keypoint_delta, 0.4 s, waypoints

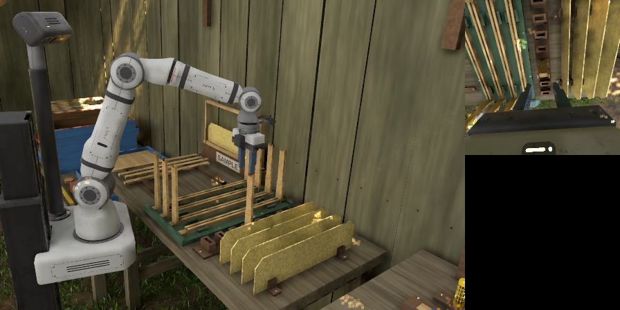R 63 480 1203, 0 100 1, 59 0 -81, 42. Base. Camera 748, 1 34 94, 100 -3 0

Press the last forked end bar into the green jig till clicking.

R504500499502500499502500499 B500500500
